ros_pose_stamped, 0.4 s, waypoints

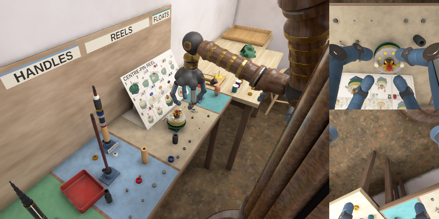R 505 7 185, 0 0 -100, 0 100 0, 195, tips 0 -110 179, 109 0 179, 0 109 179, -109 0 179. L 382 442 181, 1 0 -100, -87 -50 -1, 59, tips 0 39 179, 40 0 179, 1 -40 179, -40 -1 179. Base. Camera -391 301 764, 74 24 -63, 31 -95 0
right_pose: {position: {x: 0.5053, y: 0.0070, z: 0.1849}, orientation: {x: 0.000, y: -1.000, z: 0.001, w: 0.001}}
right_gripper: {position: 0.1954}
right_thumb: {thumb_x: 0.0000, thumb_y: -0.1096, thumb_z: 0.1789}
right_index: {index_x: 0.1094, index_y: 0.0000, index_z: 0.1790}
right_middle: {middle_x: 0.0000, middle_y: 0.1094, middle_z: 0.1790}
right_ring: {ring_x: -0.1094, ring_y: 0.0000, ring_z: 0.1790}
left_pose: {position: {x: 0.3823, y: 0.4417, z: 0.1811}, orientation: {x: -0.866, y: 0.499, z: -0.001, w: 0.003}}
left_gripper: {position: 0.0595}
left_thumb: {thumb_x: 0.0000, thumb_y: 0.0393, thumb_z: 0.1785}
left_index: {index_x: 0.0397, index_y: -0.0004, index_z: 0.1788}
left_middle: {middle_x: 0.0010, middle_y: -0.0397, middle_z: 0.1787}
left_ring: {ring_x: -0.0400, ring_y: -0.0008, ring_z: 0.1793}
base: {forward: 0.0000, left: 0.0000, turn_left: 0.000}

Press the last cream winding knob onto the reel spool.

right_pose: {position: {x: 0.5054, y: 0.0064, z: 0.1850}, orientation: {x: 0.000, y: -1.000, z: 0.000, w: 0.000}}
left_pose: {position: {x: 0.3354, y: 0.3932, z: 0.2117}, orientation: {x: -0.867, y: 0.498, z: 0.000, w: 0.000}}
left_gripper: {position: 0.0611}
left_thumb: {thumb_x: 0.0000, thumb_y: 0.0401, thumb_z: 0.1785}
left_index: {index_x: 0.0397, index_y: 0.0005, index_z: 0.1788}
left_middle: {middle_x: 0.0000, middle_y: -0.0397, middle_z: 0.1787}
left_ring: {ring_x: -0.0404, ring_y: -0.0005, ring_z: 0.1792}
base: {forward: 0.0000, left: 0.0001, turn_left: 0.001}
